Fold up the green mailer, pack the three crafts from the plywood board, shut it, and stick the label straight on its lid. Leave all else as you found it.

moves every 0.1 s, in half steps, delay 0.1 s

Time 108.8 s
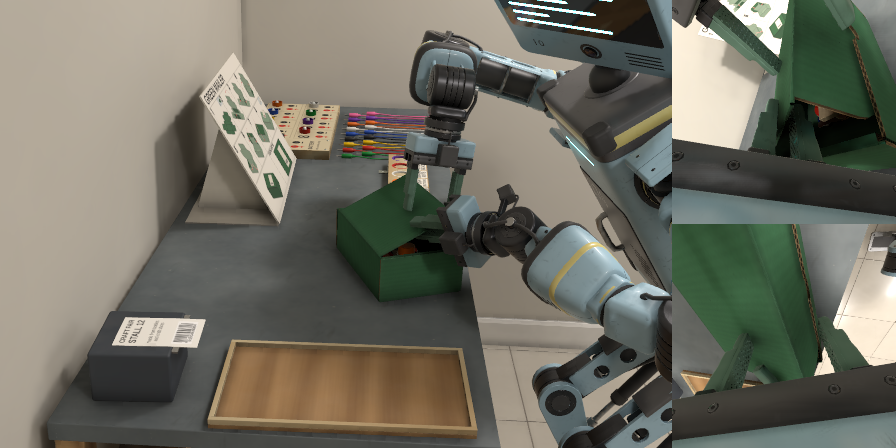C522 R545634592487598482596517524069e558584679 L537635578433524570539592506021e614628474

R505506506 L496492500
L500490496501498494500
R502506502 L513490474511488467500
R502508502 L529492453518480438500
R502510502 L533492450519482434500
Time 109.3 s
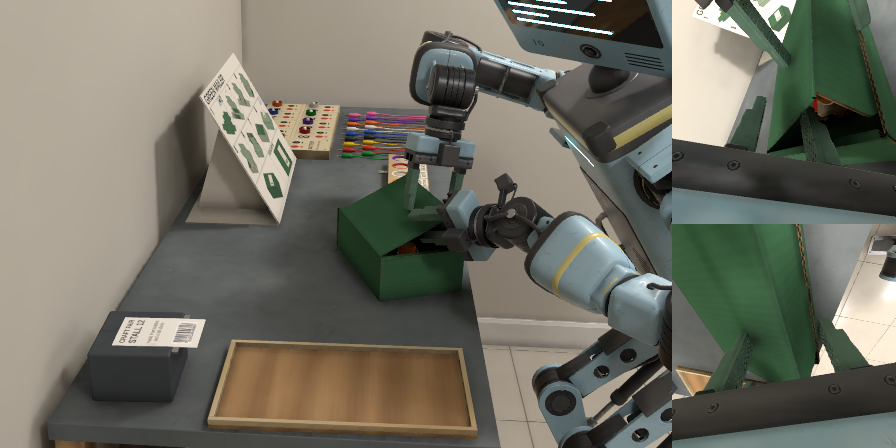C522 R545634593487597481595518527070e558584680 L539633574434532568554583513038e615624473

R504512502 L524492459516492444500
R504514502 L518492464515498450500
R504514502 L518490464515500450500
R504514502 L518486464511500453500
R504520502 L517484468499492470500
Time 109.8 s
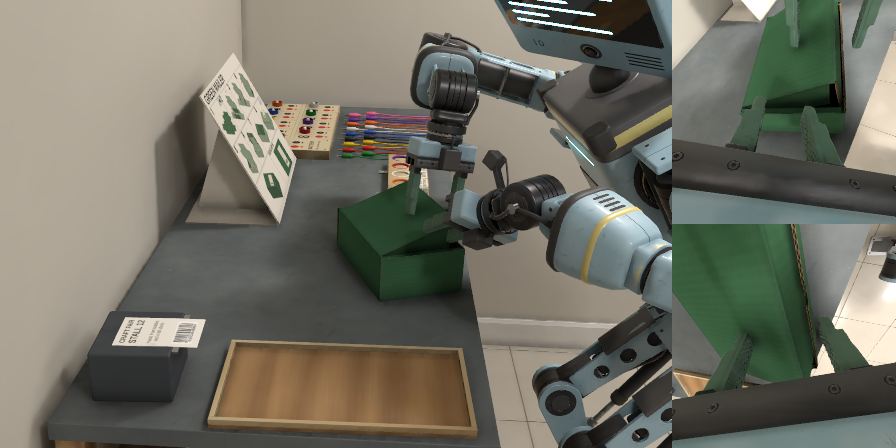C522 R546636593487597481595518527069e558585680 L545630563452553570586543527038e623613469

R506526501 L515486470485484487500
R504528502 L515488470476482496500
R504526502 L513486471474482499500
R502526500 L513486471476482498500
R500522500 L515484470476480496500
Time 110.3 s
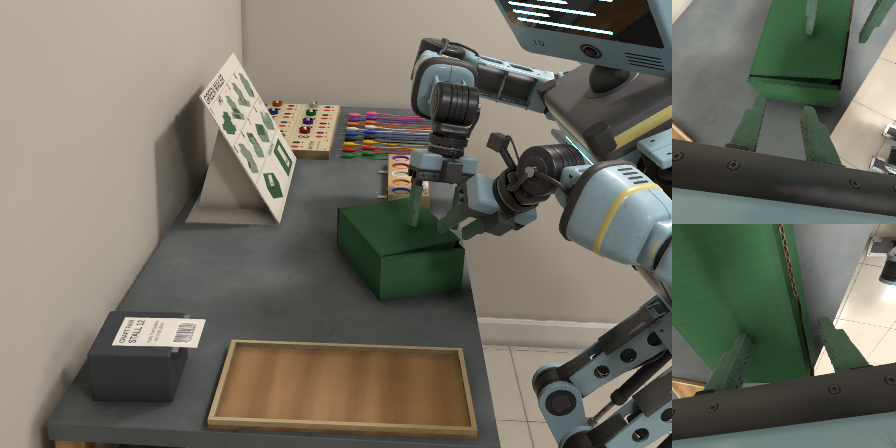C522 R547643593487597482595517527069e557588681 L549626554448567553586539534038e626609468

R500516500 L515484468476480496500
R500510500 L513484469476482498500
R500506500 L513484469474482499500
R500498500 L515484468474482497500
R500476500 L515484468476480496500
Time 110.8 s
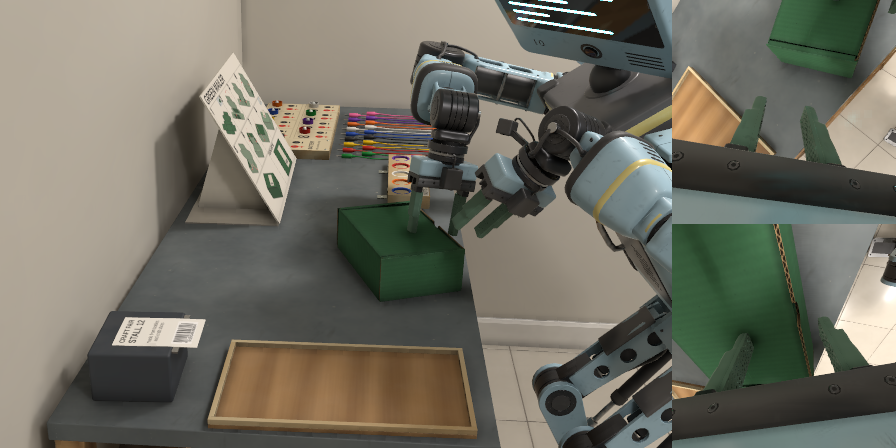C522 R547645593487597482595518527069e557589681 L554621546443578525580546539038e621607469

R500448500 L511482471478482498500e467488509
R500426500 L506488483486490499500e481486506
R500422500 Le494496501
R502452500 L500502498500500498500
R500486500
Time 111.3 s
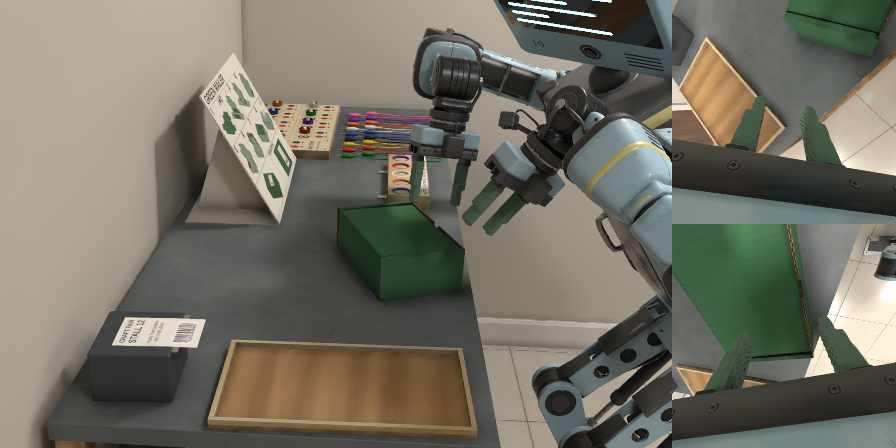C522 R547629593488597482595517527069e558583680 L556618541442581509576550541038e615605471

hold
R500500500
hold
R500500500500500500462 L500500500500500500490
R483500510502488502500 L475502489496502502500
R456500525502468502500 L430506469491506507500
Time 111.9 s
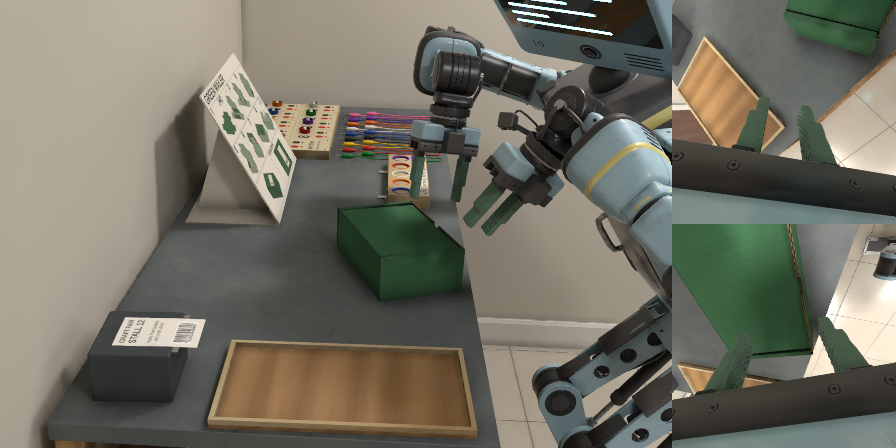C522 R547629593488598482594517528063e559582680 L555619541442581509577550540028e615605471

R439502536502458502500 L399510456489510509500
R434502539504456502500 L390510451489512509500
R435500537504454502500 L392508451487510509500
R439498536504454504500 L394508450487510509500
R438500539504454504500 L390508451487510509500e467512513
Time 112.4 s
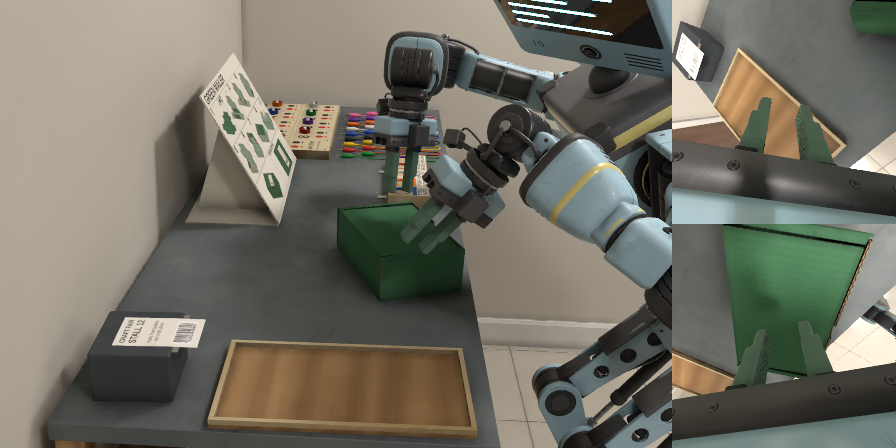C522 R531629603493598481575518563031e557587686 L528621528437578506576559528028e611610472

R436500539504454504500 L390508451487510511500e465508516
R438500539502454502500 L391506453487510511500e460508520
R437498537502454502500 L390506451487510511500
R437500537504454504500 L393506453487510509500
R437502537504454504500 L392508451485510510500
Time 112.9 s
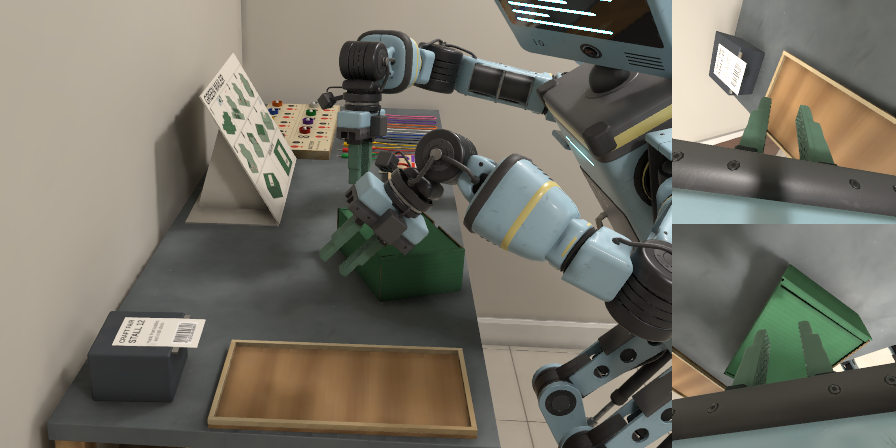C522 R513628613499598482541517590031e557590686 L499623514431573503572568513028e600612477

R437500537502454504500 L391508453485510514500
R436498539502454504500 L391514455487510515500
R441500534504456502500 L406528467492506521500
R449500529504462502500 L430548483495502531500e493532511
R454500525502466504500 L449558493498502536500
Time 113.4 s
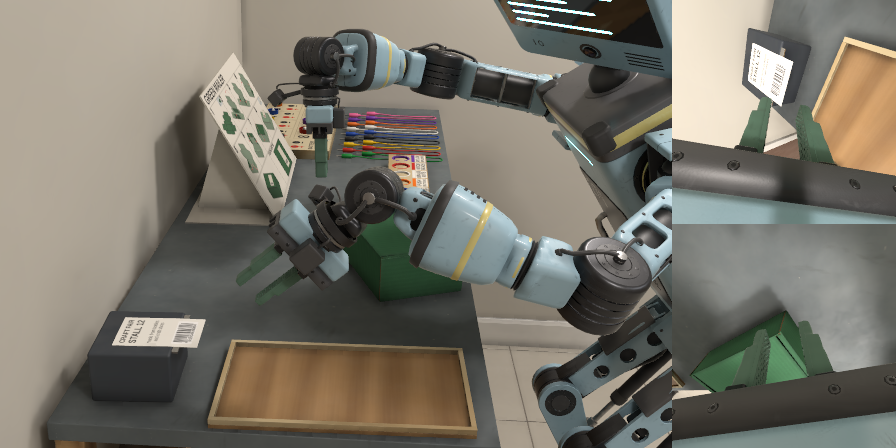C522 R496628624503599485500515599031e556591677 L471629504422563501563578500028e587616487

R472500517502478502500 L472538499501502526500
hold
R498498502500500502500
L500498502
R500500500
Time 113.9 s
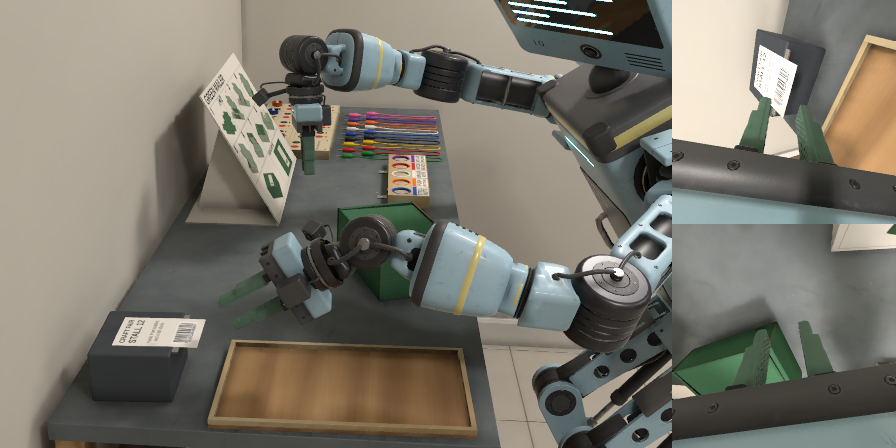C522 R491628627503599487488514598031e557590667 L466636503414551502551586499028e588622487

hold
hold
L476518496
L453536495
L453534497
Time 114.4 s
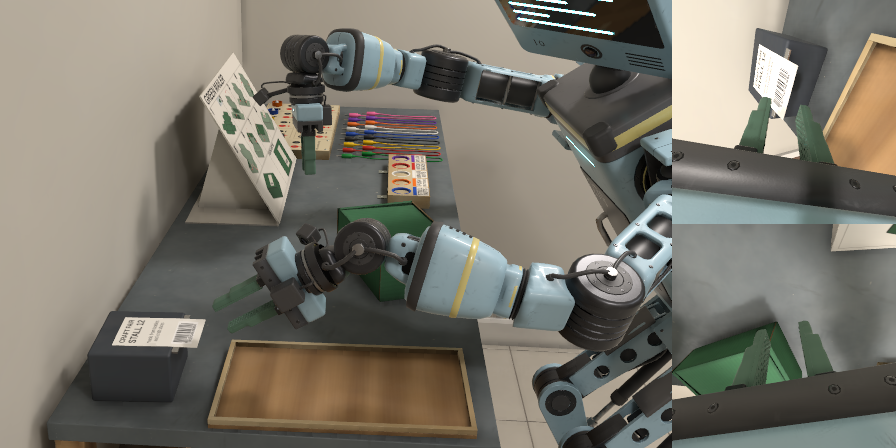C522 R491628627503599487488514598031e557590668 L463639502414551502551586499028e586623489

L464518498
L472506499
L476506500
L484504500
hold
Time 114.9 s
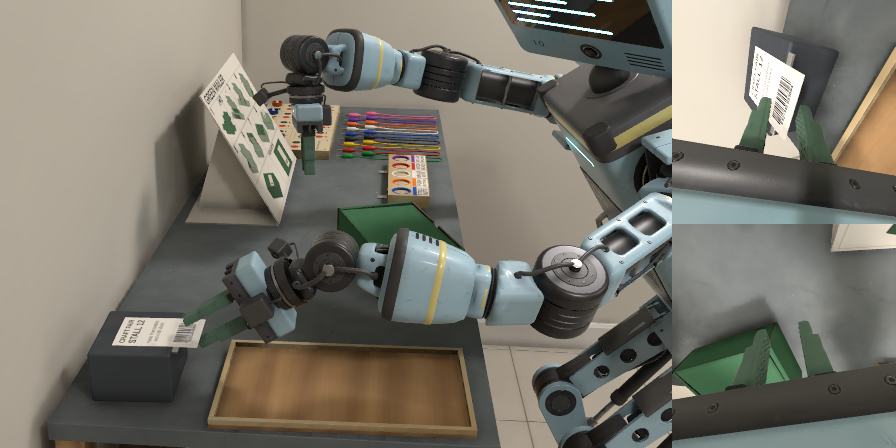C522 R491628627503599487488514598031e557590668 L454643502414551502551586499028e578623497

hold
hold
L500500500500498500472
hold
hold
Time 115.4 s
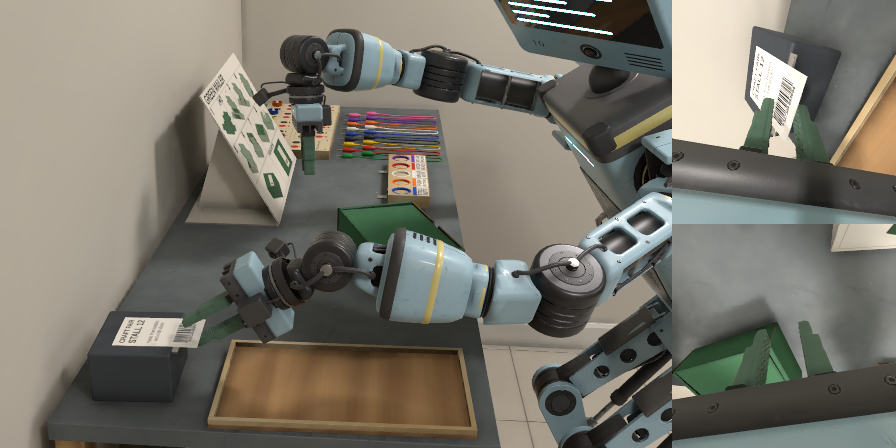C522 R491628627503599487488514598031e557590668 L453643502414551501551586500015e578623498

hold
hold
hold
hold
hold
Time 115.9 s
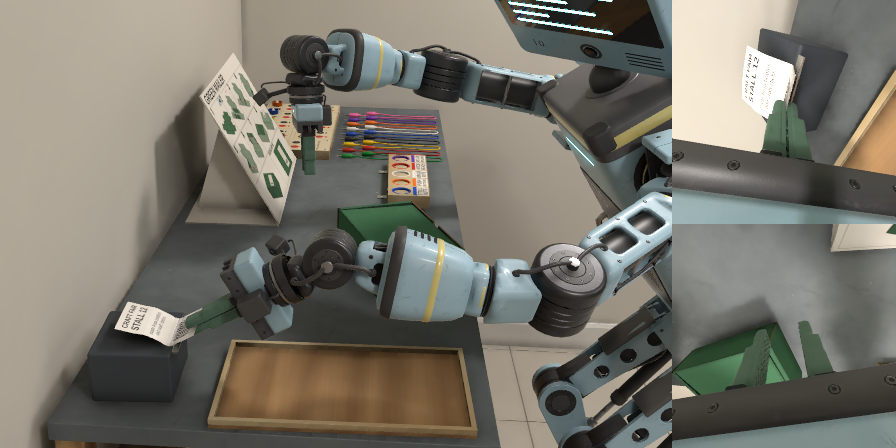C522 R491628627503599487488514598031e557590668 L453641502412548501548588499000e578623498

L504514500
L510496499
L516470498
L520432500
L525410506
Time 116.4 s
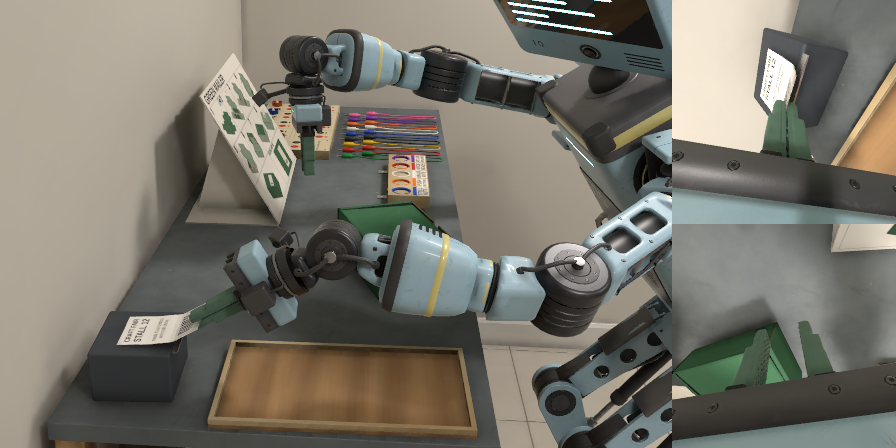C522 R491628626503599487488514598031e557591668 L455636502413550501550587500000e579622496

L534418523
L545440546e521476474
L551468565500498498500
L554492579500496498500
L557504587500496500500
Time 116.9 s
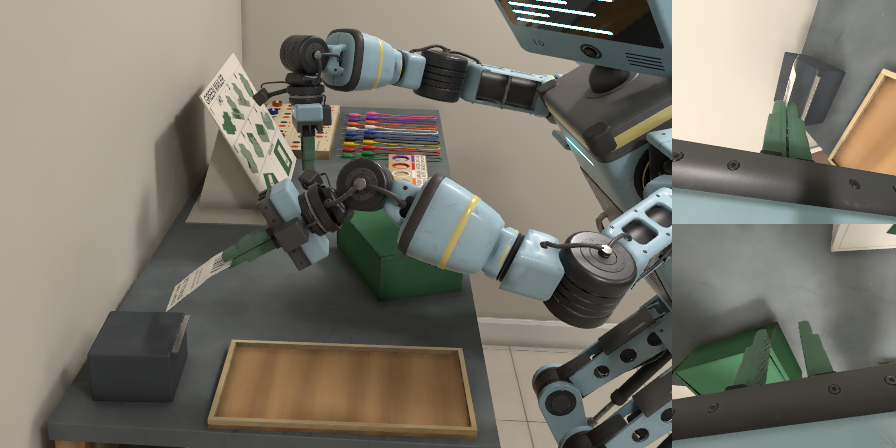C522 R491628627503599487488514598031e557590668 L467620513414551500551586500000e583615490

L557502585500496500500
L557502587500496500500
L555502587
L555504587500498500500
L555502585500496500500
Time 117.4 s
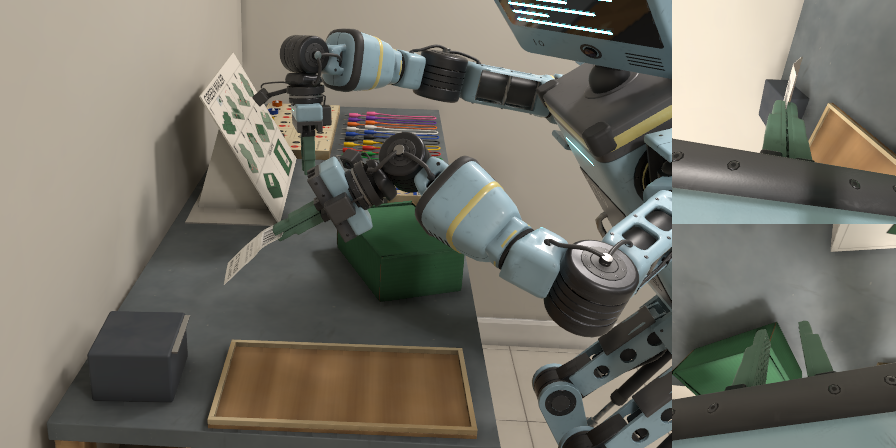C522 R491628627503599487488514598031e557590668 L482620537414550497550587502000e584618490

L555502585500496498500e474500525
L557500587500496498500e471498529
L557500585500496500500e466500540
L555500585500496500500e464504544
L555502585e461500552
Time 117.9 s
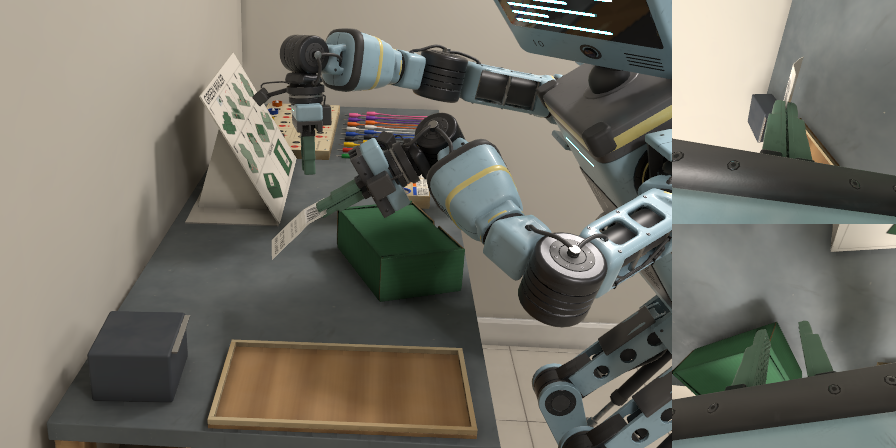C522 R491628627503599487488514598031e557590668 L498620560414550493550586504000e577619497

L555500585500496500500
L555500583500496500500
L555500585500496500500
L553500587
L545502590500498500500e464478584
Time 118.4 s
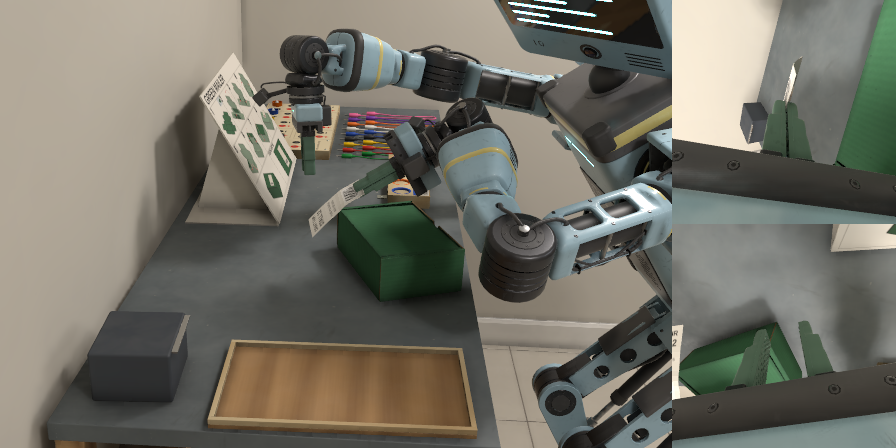C522 R491628627503599487488514598031e557590668 L513620584414550491550586506000e566619515

L528504596500498500500e467450586
L508506598e473432585
L494508601e481428586
L489506594500500498500e489434586
L494504557e496462555
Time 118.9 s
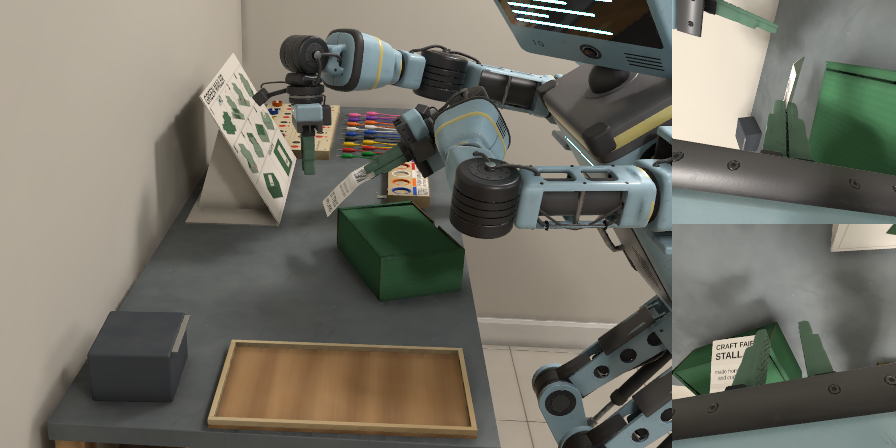C522 R491628627503599487488514598031e557590668 L517621611414550489550587506000e558606538

Le500488516
hold
L500502498
hold
hold
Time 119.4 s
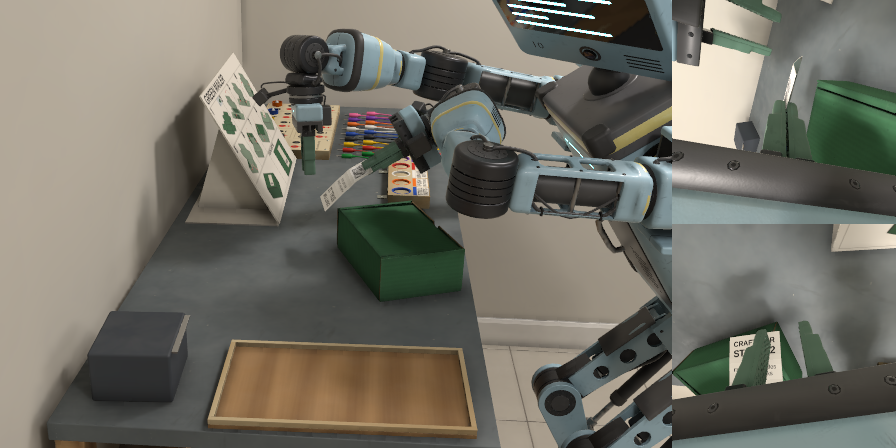C522 R491628626503599487488514598031e557591668 L517622616414551490550586506000e557601545

B496499505
B483498518
B468495535
B458493546
B458493547
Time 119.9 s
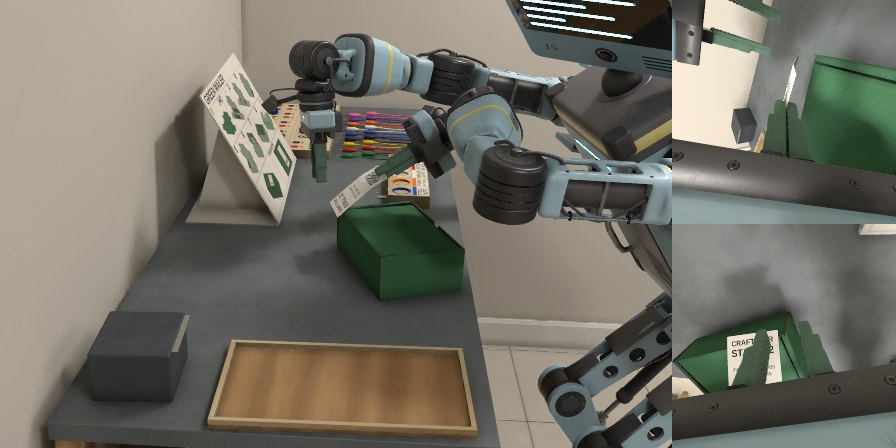C522 R499629616505599487481514597031e561591663 L526622607416551483550586510000e568601541

B467495537
B483497519
hold
hold
hold
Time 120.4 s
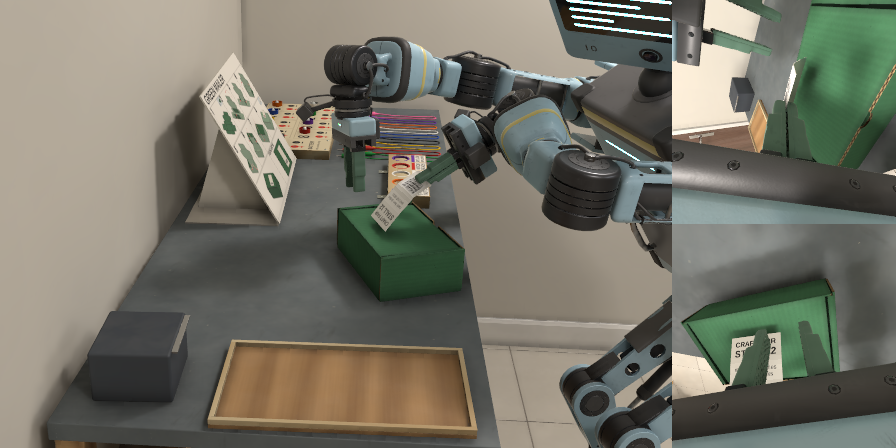C522 R512628604505599487472514595031e570591655 L539622597417551476549586514000e591601534

hold
hold
hold
hold
L489504495500498500500
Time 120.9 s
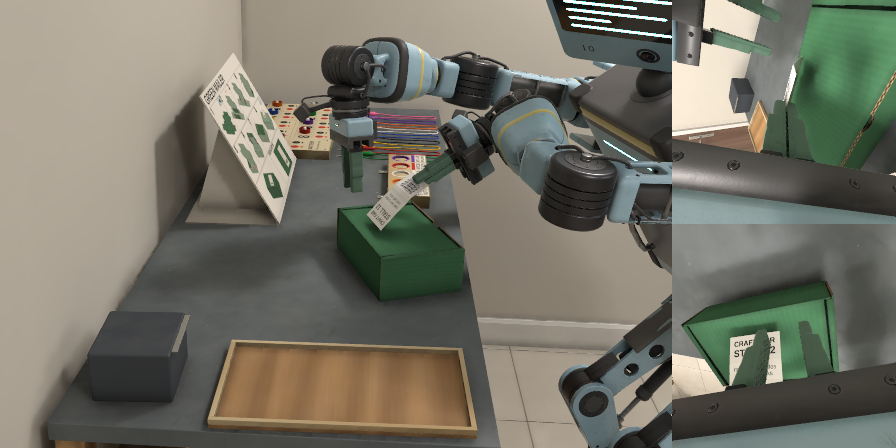C522 R511628604505599487472514595031e570591655 L539622597417551476549586514000e590601534

L481508492
L487514495
L500520500
L513528505
R502502498500500502500 L521532506
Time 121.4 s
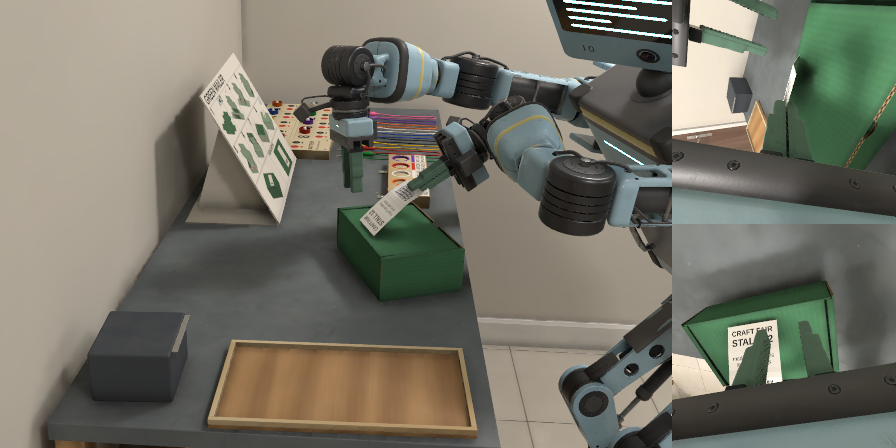C522 R512628604505599487472514595031e570591655 L537626597417551475549586515000e590603534

R510510481499500508500 L519532506
R521518466497502514500 L515530505
R528526457503500514500 L515530505
R530538455515500505500 L512530503
R526544461520500498500 L508528501
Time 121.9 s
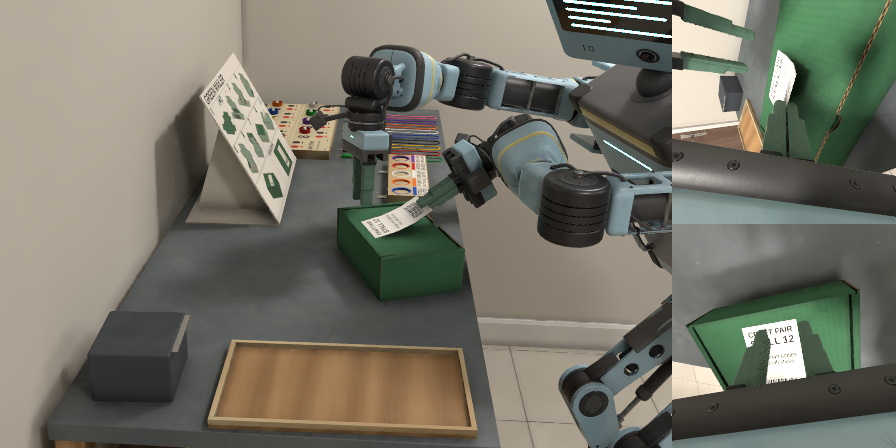C522 R516633597497599489471509595031e568593660 L542634598417551475549586515000e590608534

R517542474516500498500 L504524500
R509534489508500499500 L502518502
R504526498
R500518500
R500510500
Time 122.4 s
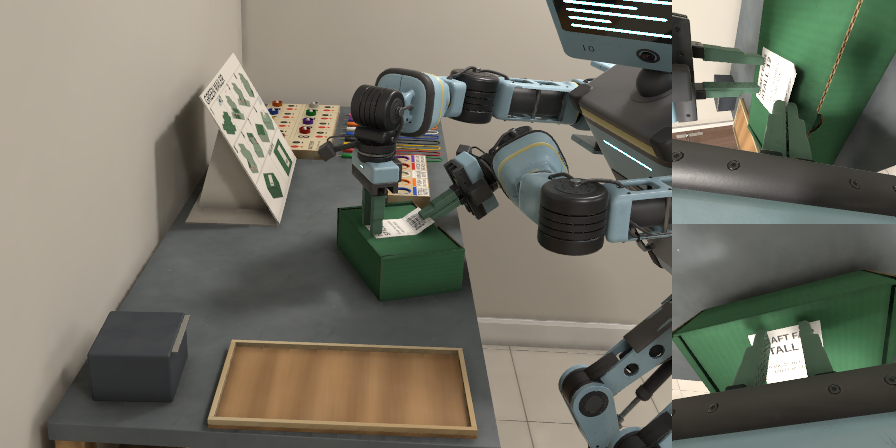C522 R520642592498600499472500596031e570596651 L542639598417551475549586515000e590612535

hold
R498506500502500500500
hold
hold
R500508500500498500500 L500500500500500500514
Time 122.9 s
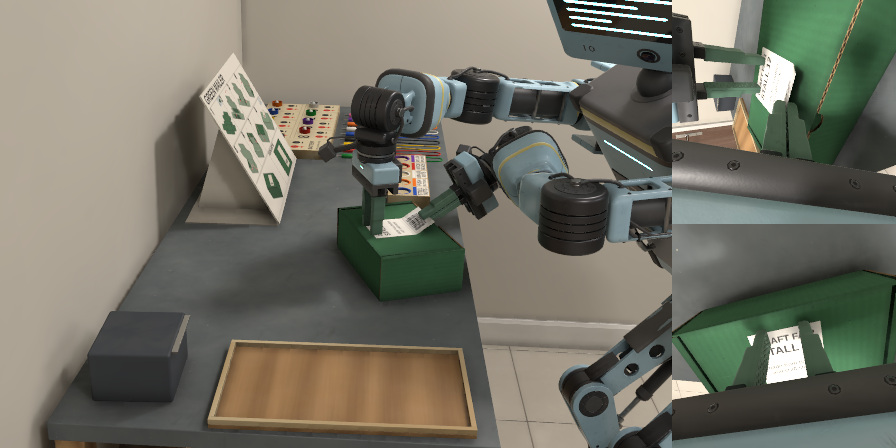C522 R520642592498600500471500596031e570597651 L542639598418551475549586515000e590612535

L502498502
L522494514e496482519
L543490528498500502500e493460533
L555500527e494456539
L552520519e497458532
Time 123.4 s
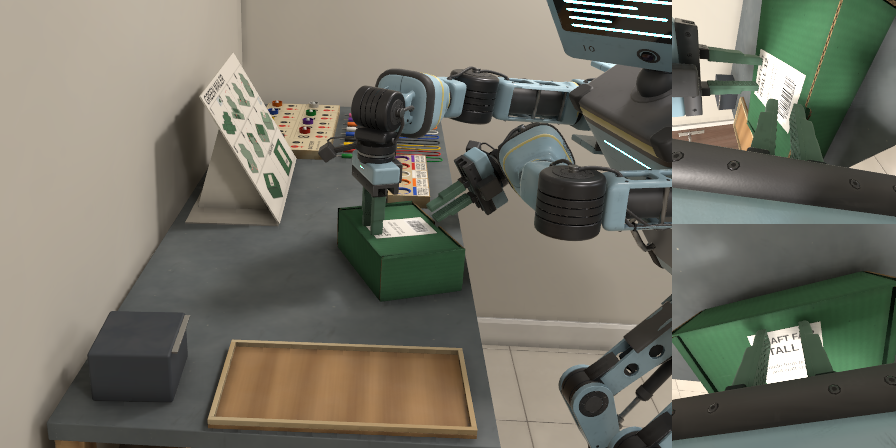C522 R520642592498600499471500596031e570597651 L549638602417550475547587514014e589608538

L531548509e498470524
R500508500 L504562500e500484516
R506508501 L487550495e499498506
R515508505 L481522494e500500498
R533508511 L487508495
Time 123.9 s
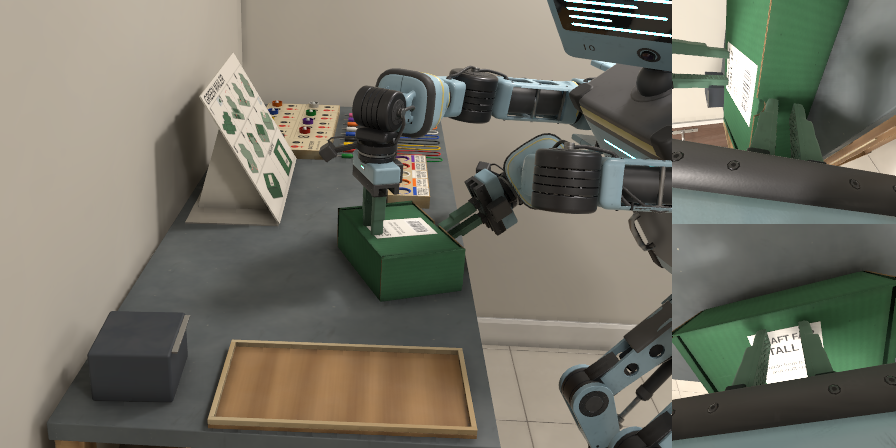C522 R521642592498600499471500596031e570596652 L553649604417550475548587514014e589601544

R546508515
R552508517
R552508517
R552508517
R552508517
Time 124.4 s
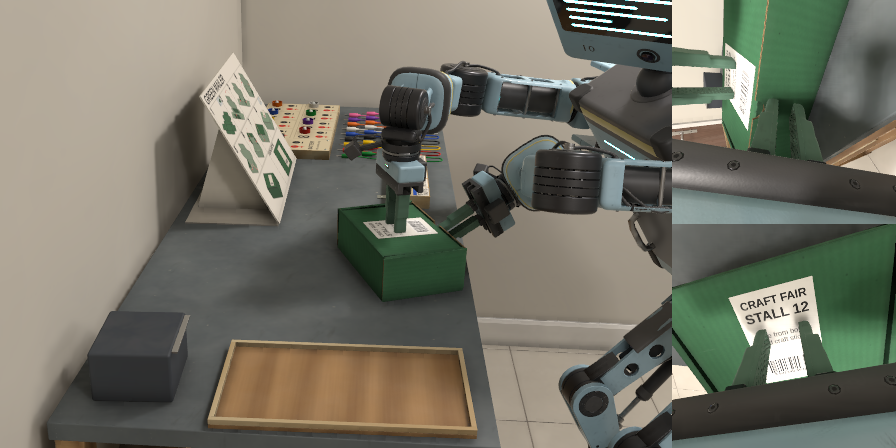C522 R532643595498600499471501596031e567597664 L552650603417550475548587514014e589601543

R552508517502498498500
R548508513
R531506509
hold
hold
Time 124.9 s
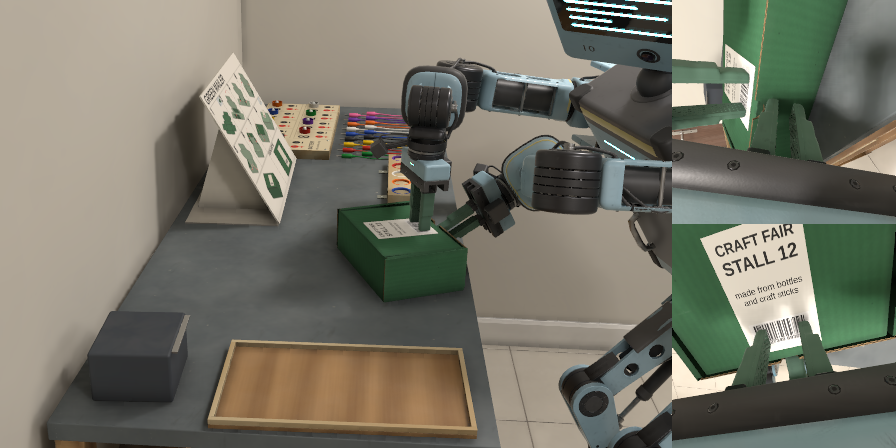C522 R542644599498600499471501596031e566597673 L552650603417550475548587514014e589601543

hold
R502488500502500498518 L506498501500500500526e500490502
R498468504500500500500 L518490494e502474502
R482436520488500503500 L529464453
R466414542476500504500 L537442406502498496500e534396420
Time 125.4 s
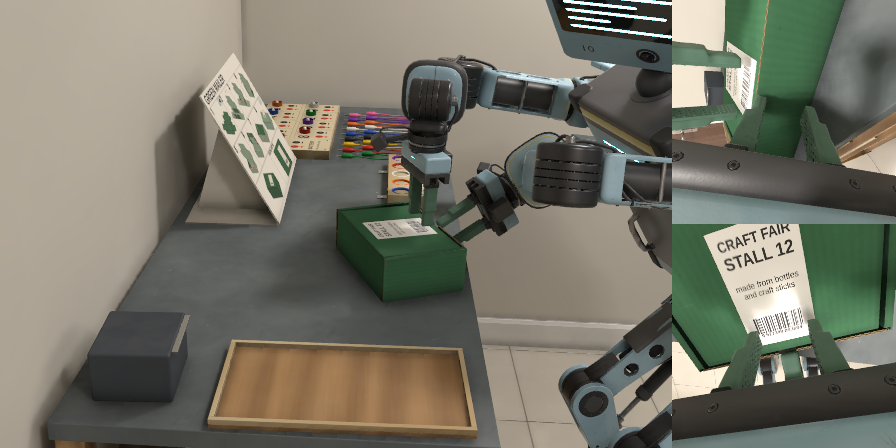C522 R542639599498600498471502596049e566595673 L555648602417550475548587514040e589599544

R451416569480500502500 L530434380506498479500e560386375
R445436594490500501500 L523436375510498463500e582428339
R447452594494500501500 L518446386512500459500
R469472555 L511466435508500475500
L504488479503500492500
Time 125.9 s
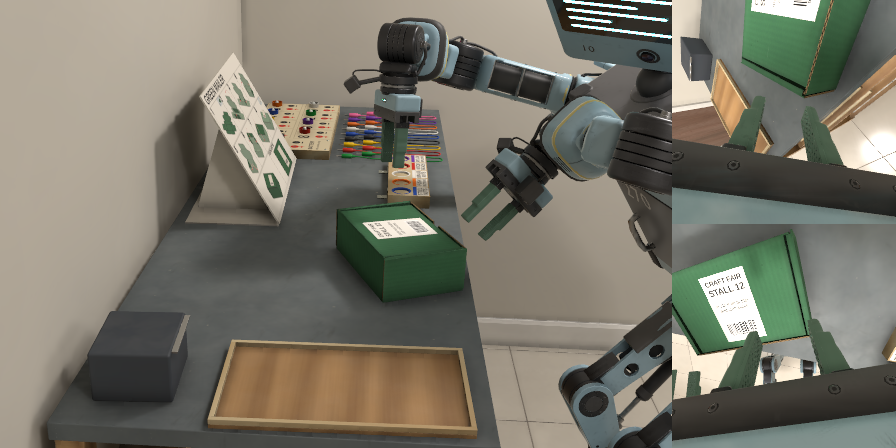C522 R529620620496599484471514595049e568590692 L561631571431570479566572520040e605579510

R498502502
hold
hold
hold
hold
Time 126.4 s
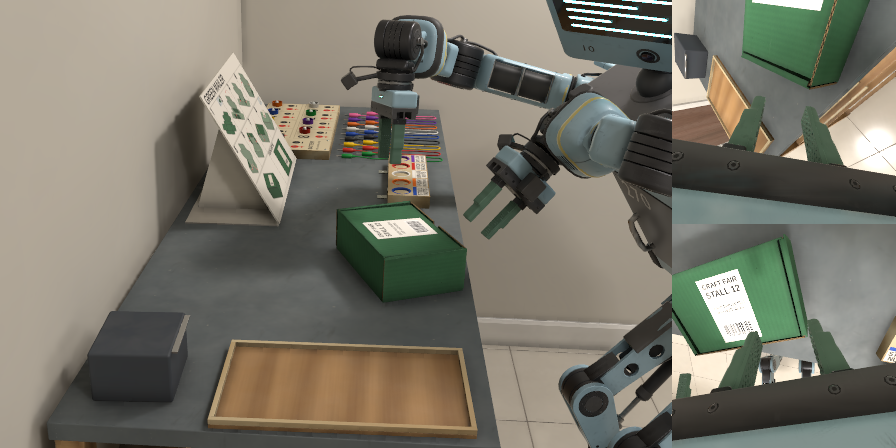C522 R529620621496599484471514595049e569590693 L561631571432571479568571521040e608579506

hold
hold
hold
hold
hold
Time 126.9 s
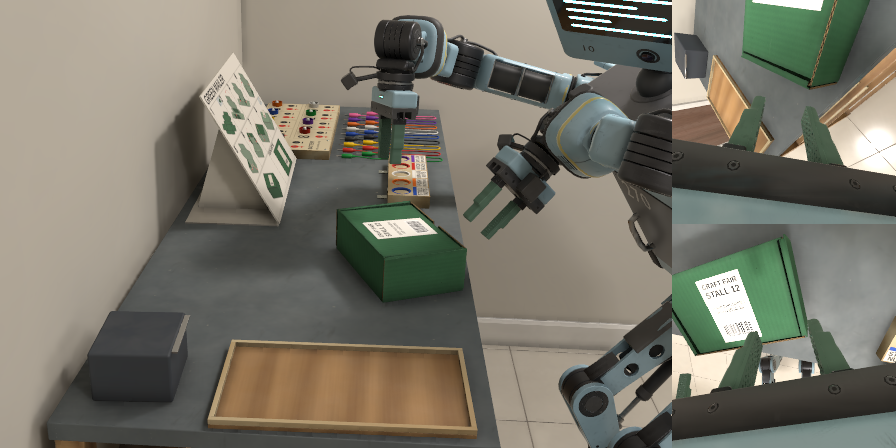C522 R529620621496599484471514595049e569590693 L561631571432571479568571521040e608579507

done
